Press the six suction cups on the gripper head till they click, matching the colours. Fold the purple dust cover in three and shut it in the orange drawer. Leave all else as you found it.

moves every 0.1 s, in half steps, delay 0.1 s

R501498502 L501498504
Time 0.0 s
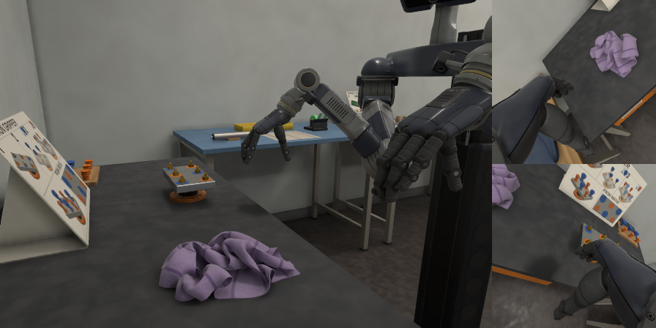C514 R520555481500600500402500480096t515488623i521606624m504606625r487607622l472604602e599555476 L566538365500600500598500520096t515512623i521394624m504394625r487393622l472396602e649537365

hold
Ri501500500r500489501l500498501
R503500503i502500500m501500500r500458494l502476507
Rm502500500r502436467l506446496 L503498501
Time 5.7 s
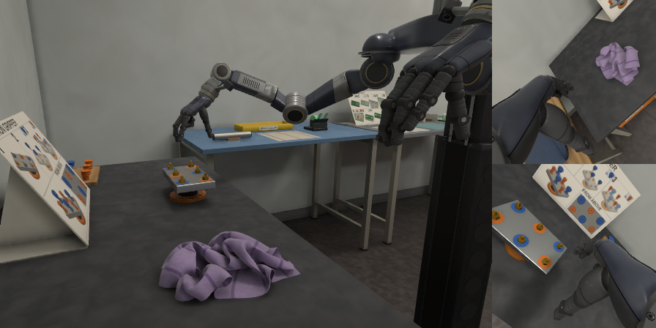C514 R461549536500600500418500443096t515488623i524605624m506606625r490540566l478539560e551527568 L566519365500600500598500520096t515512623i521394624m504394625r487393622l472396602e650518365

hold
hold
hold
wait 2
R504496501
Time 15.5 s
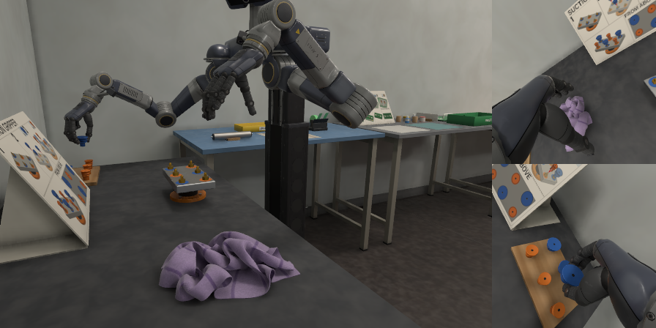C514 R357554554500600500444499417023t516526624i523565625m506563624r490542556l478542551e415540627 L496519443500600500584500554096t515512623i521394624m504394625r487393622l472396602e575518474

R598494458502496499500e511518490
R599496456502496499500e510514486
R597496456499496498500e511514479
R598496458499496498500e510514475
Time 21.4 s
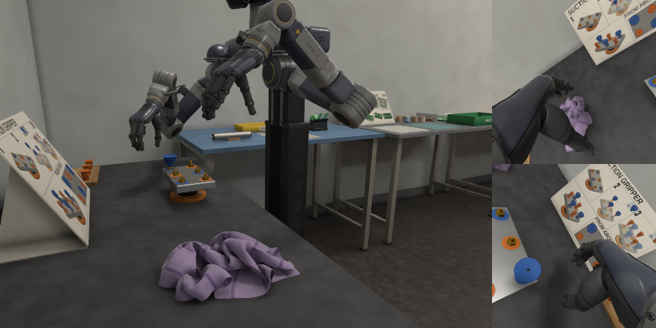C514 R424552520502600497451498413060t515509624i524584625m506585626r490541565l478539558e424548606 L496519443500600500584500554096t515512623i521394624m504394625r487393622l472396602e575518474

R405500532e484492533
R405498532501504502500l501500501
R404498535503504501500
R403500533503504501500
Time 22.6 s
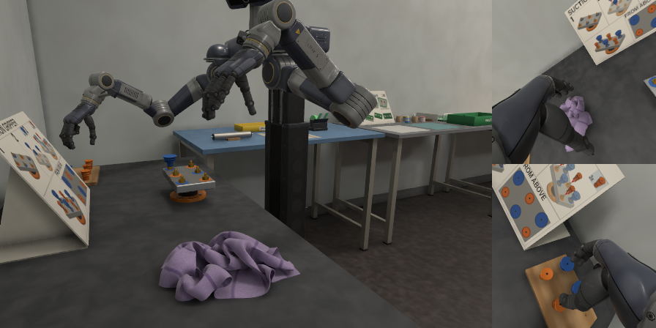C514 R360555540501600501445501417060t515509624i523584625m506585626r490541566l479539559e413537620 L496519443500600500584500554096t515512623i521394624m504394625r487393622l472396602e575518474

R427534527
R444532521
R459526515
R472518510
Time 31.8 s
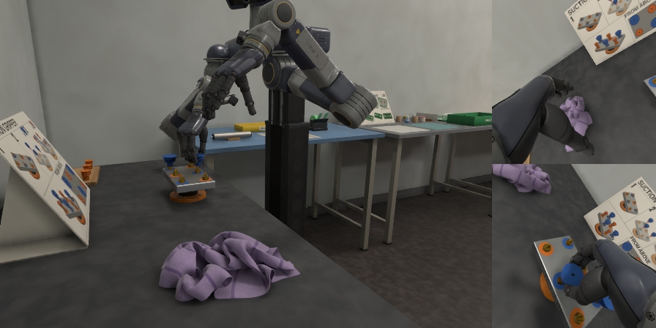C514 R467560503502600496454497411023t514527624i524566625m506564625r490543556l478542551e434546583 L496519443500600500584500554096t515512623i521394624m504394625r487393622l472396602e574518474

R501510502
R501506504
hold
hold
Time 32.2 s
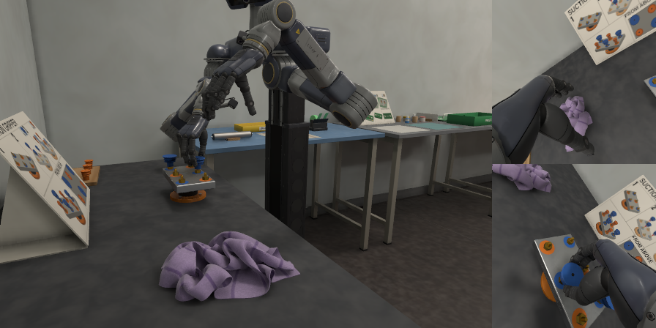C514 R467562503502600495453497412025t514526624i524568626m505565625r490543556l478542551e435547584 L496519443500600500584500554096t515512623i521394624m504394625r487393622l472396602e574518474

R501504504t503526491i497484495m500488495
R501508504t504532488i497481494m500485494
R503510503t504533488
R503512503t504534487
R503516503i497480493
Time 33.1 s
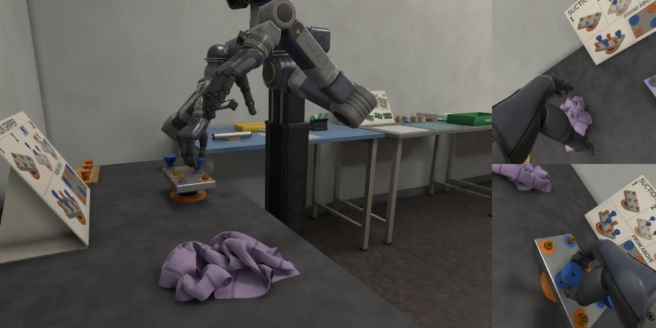C514 R467563503502600494453496412026t513525624i524569625m505565625r490543556l478542551e435548585 L496519443500600500584500554096t515512623i521394624m504394625r487393622l472396602e574518474

hold
Rt503526491i498486496m500488495
R503512503t501509498i499495499m500496499
R503506503t500499500i500501500m500501500
R503500503t500498500i500502500m500502500
R501496504t500497500i500503500m500503500
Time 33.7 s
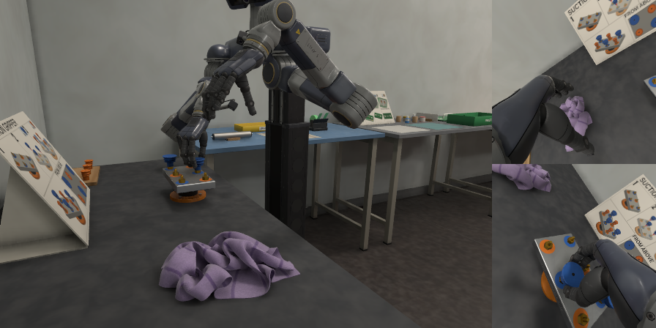C514 R467563503502600495453496412029t514524624i525570626m505566625r490543556l478542551e435548585 L496519443500600500584500554096t515512623i521394624m504394625r487393622l472396602e574518474

R501494504t500497500i500504500m500504500
R501492504t501489500i499512500m501514500r500500503l500498504
R501476504t501487500i499513500m501519500r500499504l500499503
R495458504t501490500i499509500m501515500r500498507l501498506
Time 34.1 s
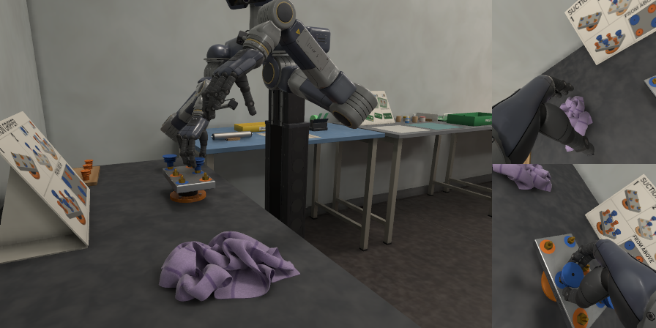C514 R467562503502600496454497411040t513519624i525576626m505572625r490543556l478541552e435547585 L496519443500600500584500554096t515512623i521394624m504394625r487393622l472396602e575518474

R465452509t501495500m501505500r500499504l500500503
R431458516501502502500r500501503l500500503e466480517
R410476522503504501500r500500502l500500502e462488535
R402492523r500500502e468500546
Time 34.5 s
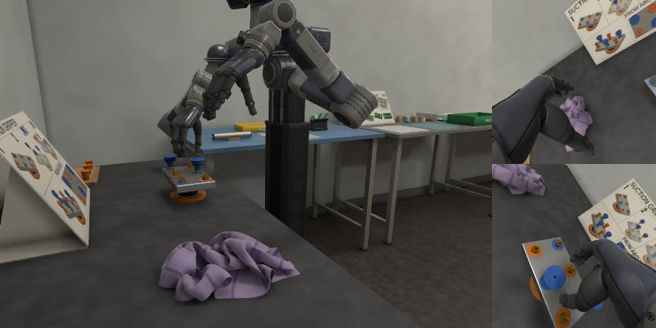C514 R460553505502600496453497412061t515509624i524584626m506585625r490541563l478540557e431544585 L497519443500600500584500554096t515512623i521394624m504394625r487393622l472396602e575518474

R400500524502504499500e474504550
R400498524r500499501l501500501e475502548
R400498524501504502500r500499501e478500544
R399500522501504502500e480496539
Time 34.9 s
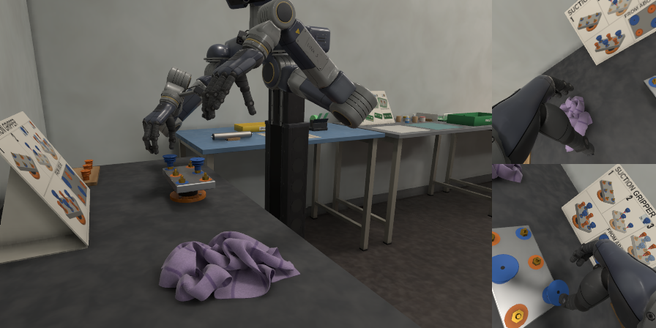C514 R438552509502600497451498413061t515509624i524584626m506585625r490541565l478540559e424544595 L496519443500600500584500554096t515512623i521394624m504394625r487393622l472396602e575518474

R399500522r500500501l500499501
R398498524503504501500r500500501
R399498526
R400498524501504502500
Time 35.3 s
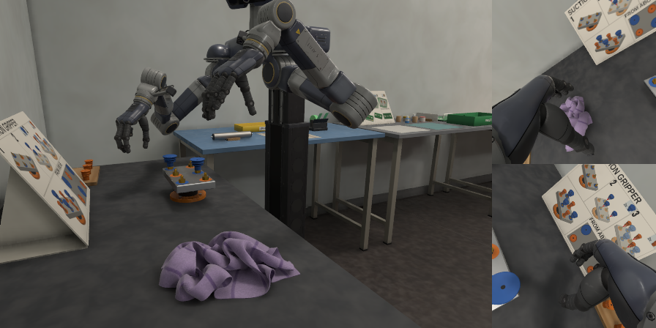C514 R415552514501600498449499414061t515509624i524584626m506585625r490540566l479539560e420543603 L496519443500600500584500554096t515512623i521394624m504394625r487393622l472396602e575518474

R400498524501504502500
R400498524
R400502524500504500500
R400502524503504501500e480474509
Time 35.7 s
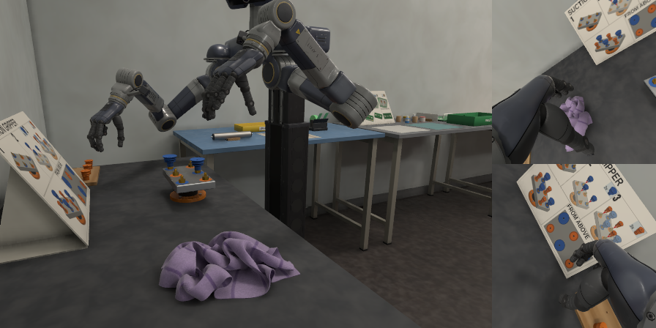C514 R393552518501600500447500415061t515509624i524584626m506585625r490540566l479539560e417540608 L496519443500600500584500554096t515512623i521394624m504394625r487393622l472396602e575518474

R402508523503504501500e479472508
R402516523
R404526524
R410532522
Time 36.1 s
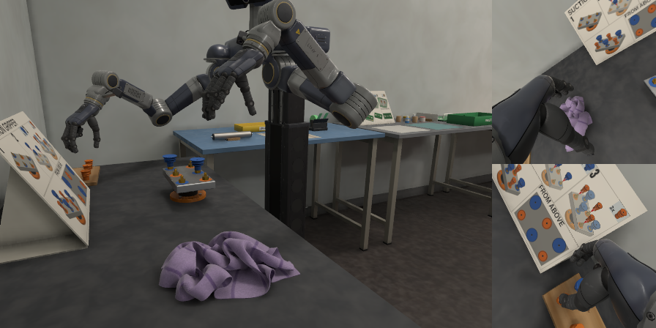C514 R371555523501600501445501417061t515509624i524584626m506585625r490540566l479539560e413535609 L496519443500600500584500554096t515512623i521394624m504394625r487393622l472396602e575518474

R424534519
R440532516
R457526511
R471518508
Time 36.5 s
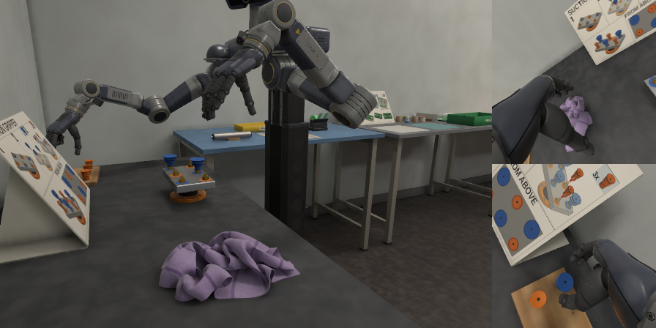C514 R353562526501600501445501417061t515509624i524584626m506585625r490540566l479539560e411531608 L496519443500600500584500554096t515512623i521394624m504394625r487393622l472396602e575518474

R485508505
hold
hold
hold
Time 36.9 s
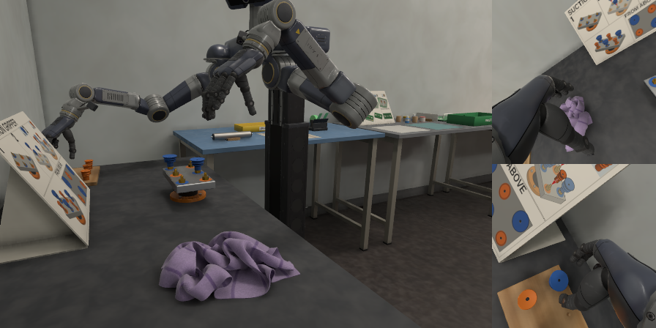C514 R349565527501600501445501417061t515509624i524584626m506585625r490540566l479539560e411530607 L496519443500600500584500554096t515512623i521394624m504394625r487393622l472396602e575518474

R501522502499502503500
R501546502
R501556502
R501550502
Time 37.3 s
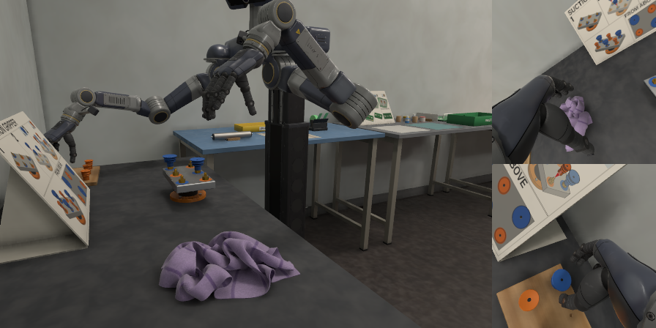C514 R349570527499600500444500417061t515509624i524584626m506585625r490540566l479539560e412533607 L496519443500600500584500554096t515512623i521394624m504394625r487393622l472396602e575518474

R501540504
R501526504
R501512504
hold
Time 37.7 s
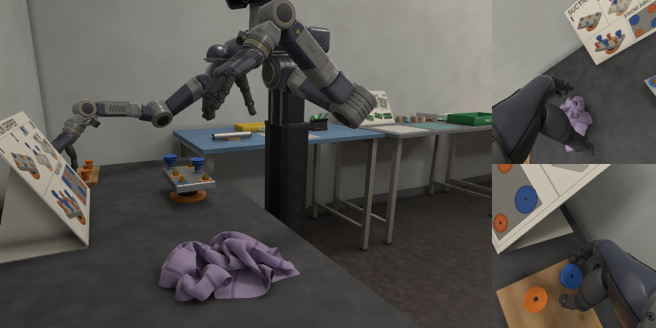C514 R349579527499600500444500417061t515509624i524584626m506585625r490540566l479539560e414536607 L496519443500600500584500554096t515512623i521394624m504394625r487393622l472396602e575518474

hold
Rt500505500i500497499m500496500
Rt500506500i500496499m500495500
Ri500495500
Rt500504500i500495500m500495500
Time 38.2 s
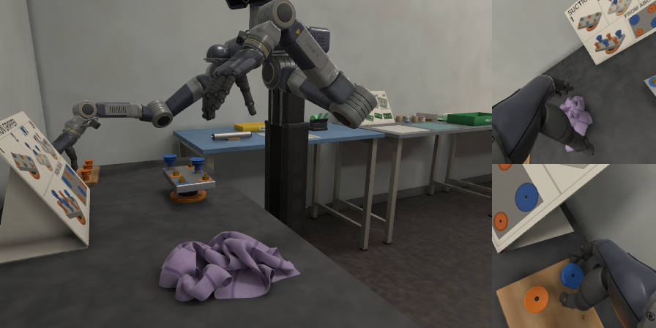C514 R349579527499600500444500417055t515512624i524582625m506582625r490540566l479539560e414536607 L496519443500600500584500554096t515512623i521394624m504394625r487393622l472396602e575518474

Rt500504500i500495500m500495500
Rt500504500i500495500
Rt500504500i500496500m500496500
Rt500504500i500496500m500496500
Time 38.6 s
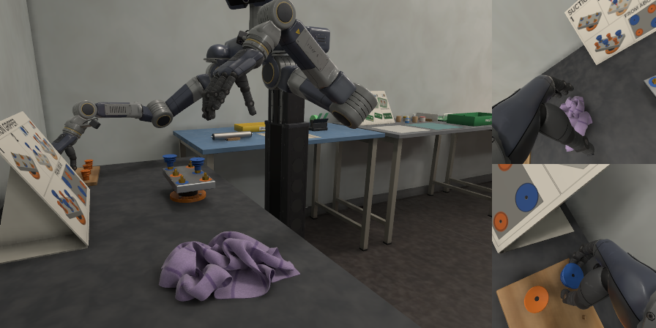C514 R349579527499600500444500417044t515517624i524576625m506576625r490540566l479539560e414536607 L496519443500600500584500554096t515512623i521394624m504394625r487393622l472396602e575518474

Rt500504500i500496500m500496500
Rt500504500i500496500m500496500
Rt500504500i500496500m500496500
Rt500499500i500501500m500496500
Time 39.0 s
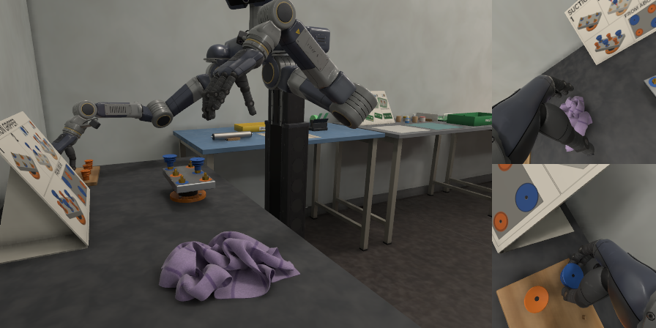C514 R349579527499600500444500417036t515521624i524572625m506572625r490540566l479539560e414536607 L496519443500600500584500554096t515512623i521394624m504394625r487393622l472396602e575518474

Rt500501500i499500500m500501500
Rt501509498i499496499m500497499r500500499l500501499
Rt501518496i499491498m500494497r500500497l501500497
Rt502523494i499488498m499490497
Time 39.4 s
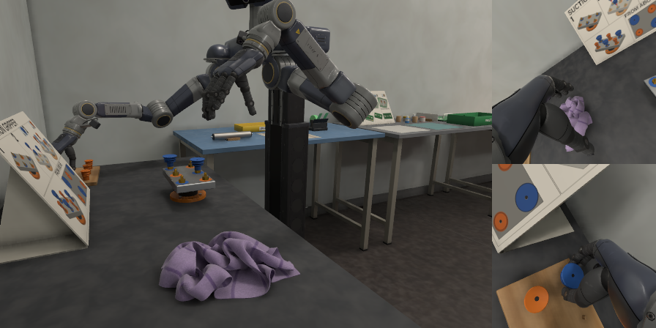C514 R349579527499600500444500417034t515521624i523571625m506570625r490540566l478539560e414536607 L496519443500600500584500554096t515512623i521394624m504394625r487393622l472396602e575518474

Ri499488498r500500497l501501497
Ri499488497m500490497r500500497l501501497
Ri499487497
Rt501520495r500500497l500500498
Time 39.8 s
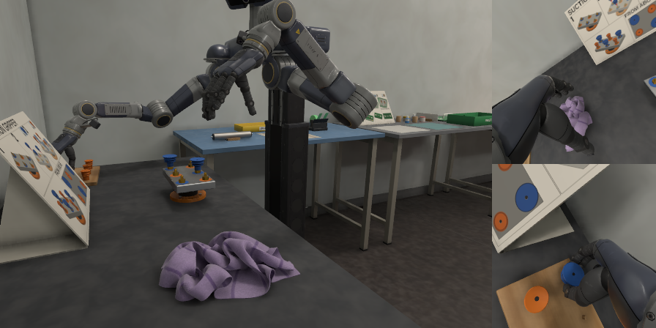C514 R349579527499600500444500417027t515526623i523569625m506567624r490540562l479540556e414536607 L496519443500600500584500554096t515512623i521394624m504394625r487393622l472396602e575518474

Rr500500497l500500498
hold
Rt502519494m499491497r500501497l500501498
hold
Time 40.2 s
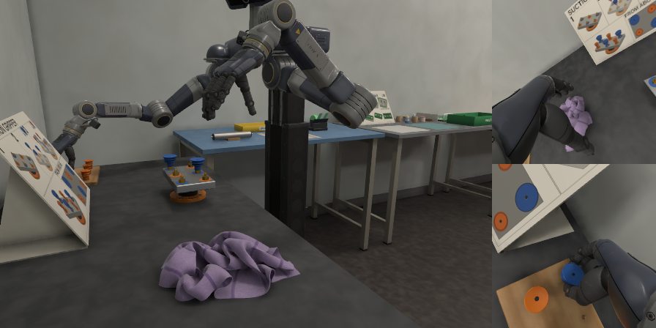C514 R349579527499600500444500417024t515528624i524567625m507566624r490540559l479540553e414536607 L496519443500600500584500554096t515512623i521394624m504394625r487393622l472396602e575518474

Rt503520494i498488497m499490497l500501498
hold
Rr499501499l500501499
hold
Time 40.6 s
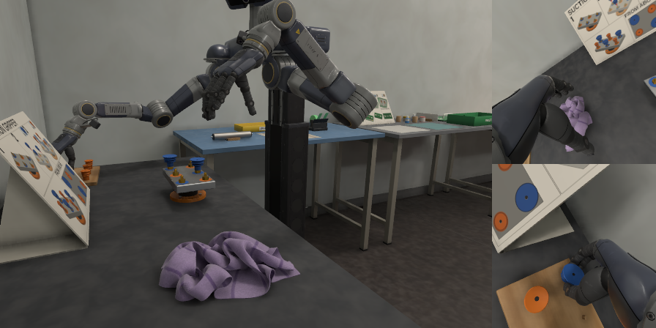C514 R349579527499600500444500417023t515528624i523567625m506565624r490541557l478541551e414536607 L496519443500600500584500554096t515512623i521394624m504394625r487393622l472396602e575518474

hold
R503476501
R506450500e489482504
R523428494e488480507
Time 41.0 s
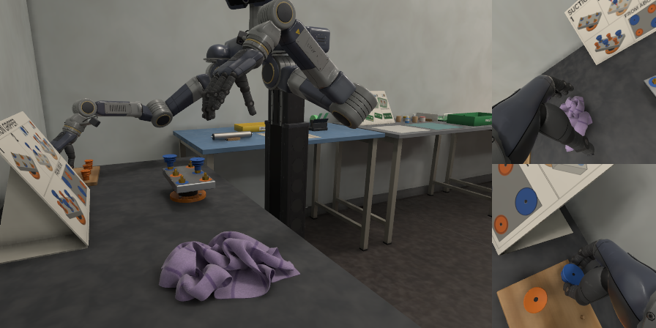C514 R349576527499600500444500417022t515529624i523566625m506565624r490542556l478542551e414536607 L496519443500600500584500554096t515512623i521394624m504394625r487393622l472396602e575518474

R543416484e490482502
R561420476
R576434468t501519494r500501500
R586450462
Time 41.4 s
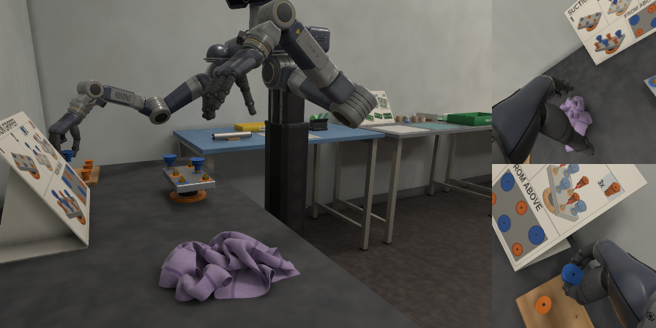C514 R359559522499600500444500417022t515529624i523566625m506565624r490542556l478542551e412533608 L496519443500600500584500554096t515512623i521394624m504394625r487393622l472396602e575518474

R592466460
R596480461499498498500
R598488460499496498500e509506478
R598494458500496500500
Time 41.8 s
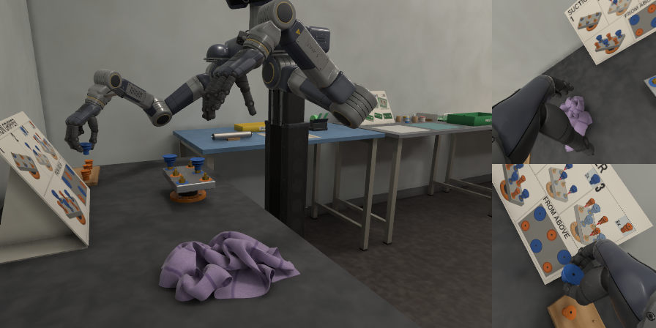C514 R380553513499600500445499417022t515529623i523566625m506565624r490543556l478542551e414534604 L496519443500600500584500554096t515512623i521394624m504394625r487393622l472396602e575518474

R598496458500496500500
R600496459499496498500
R600496459499496498500
R598498460501496497500
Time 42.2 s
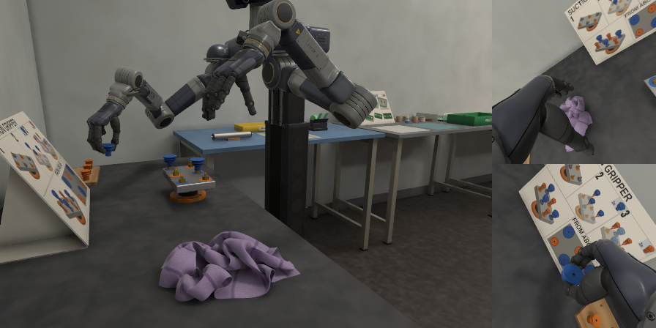C514 R402552504500600500447499415022t515529623i523566625m506565624r490543556l478542551e417536598 L496519443500600500584500554096t515512623i521394624m504394625r487393622l472396602e575518474

R598496458502496499500e517490453
R598494458500496500500e519488453
R598496460498496501500e525490451
R600496459e528490447
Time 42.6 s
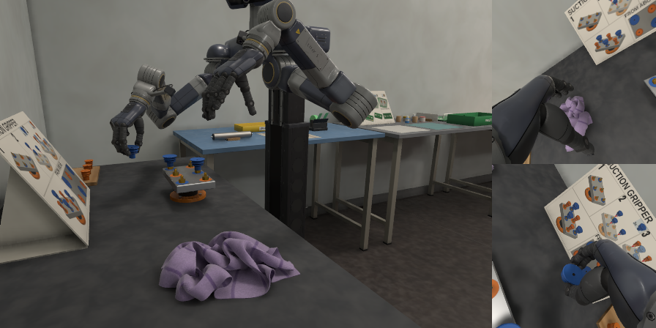C514 R423552494500600500449500414022t515529623i523566625m506565624r490543556l478542551e421535588 L496519443500600500584500554096t515512623i521394624m504394625r487393622l472396602e575518474

R598496458500496500500
R598496458
R594496461499496498500
R584496467
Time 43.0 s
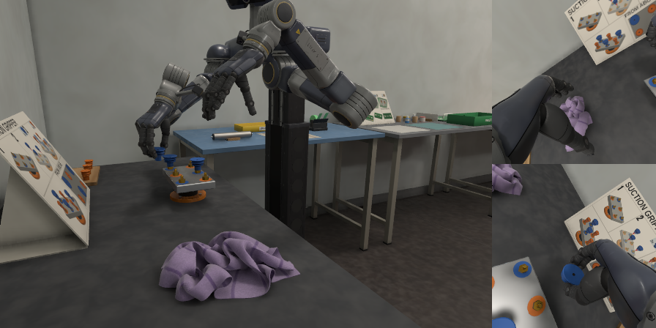C514 R445551484500600500452500412022t515529623i523566625m506565624r490543556l478542551e429532576 L496519443500600500584500554096t515512623i521394624m504394625r487393622l472396602e575518474

R569496473498498501500
R550496480498498501500
R536496487
R519498495
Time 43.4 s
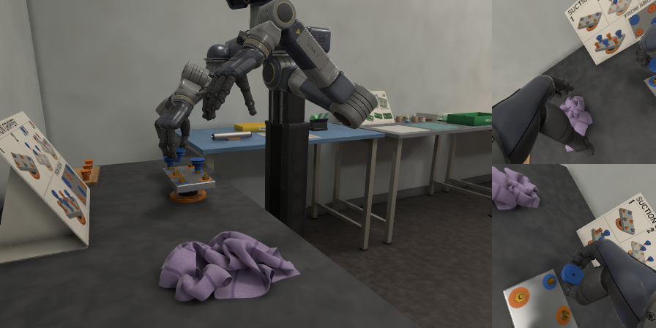C514 R459551478500600500453500412022t515529623i523566625m506565624r490543556l478542551e436530567 L497519443500600500584500554096t515512623i521394624m504394625r487393622l472396602e574518474

hold
hold
hold
R499514504497500497500t501518494i499488496
R500532506492500495500e491524522
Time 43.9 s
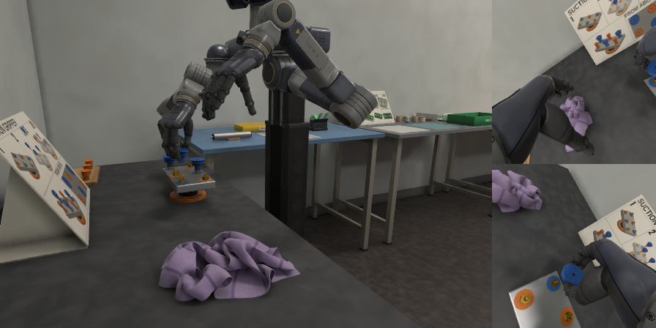C514 R460551478500600499453499412022t515529623i523566625m506565624r490543556l478542551e438529566 L496519443500600500584500554096t515512623i521394624m504394625r487393622l472396602e574518474

R498538507492500495500
R498536507494500496500
R501530504
R501520502498500501500
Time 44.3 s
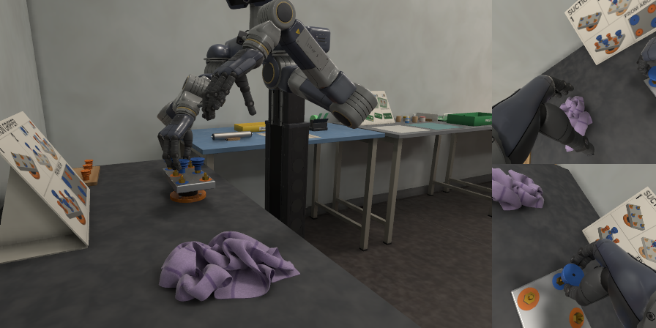C514 R460559478504600495453497412023t514527624i523566625m506565624r490543556l478542551e436535571 L496519443500600500584500554096t515512623i521394624m504394625r487393622l472396602e575518474

R501512502
R499512504t503521494i499490497m500493498
hold
hold
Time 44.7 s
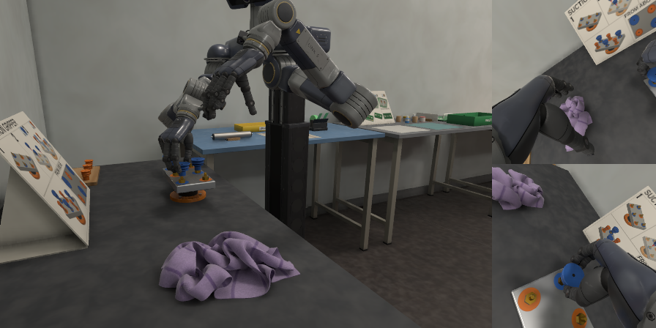C514 R460560478503600493453496412025t514525624i524566625m506565624r490543556l478542551e437536572 L497519443500600500584500554096t515512623i521394624m504394625r487393622l472396602e575518474

hold
Rt504531489i498484495m500488495
Rt504533488i497482494m500486494
R504498505t505533488i497481494
